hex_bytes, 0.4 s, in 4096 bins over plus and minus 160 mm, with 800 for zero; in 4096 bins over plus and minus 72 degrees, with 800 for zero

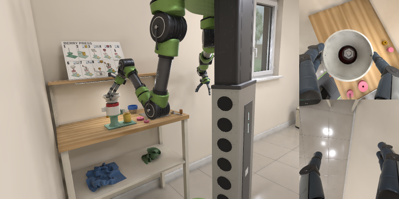R 521 280 1716, -21 98 1, -67 -15 73, 126, tips 0 -75 146, 12 74 147, -12 74 147. L -261 158 1114, -56 83 -1, -1 0 100, 106, tips 0 60 146, 12 -63 147, -12 -63 147. Base. Camera 1255, -1 18 98, 100 7 0

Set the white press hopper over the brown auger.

8008008008008008000008008008008008008008008008007BC80186D80080080046B800800800800800800800800800800800800
